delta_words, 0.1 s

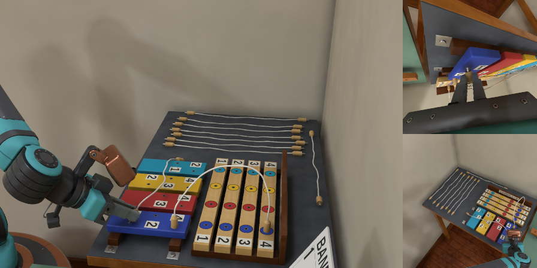R -148 581 833, 71 61 34, -43 0 90, 13. Base. Camera 642, 0 43 90, 100 0 0

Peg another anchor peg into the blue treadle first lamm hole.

R left 6 down 1 near 2 tipleft 1 close 13 B500500500
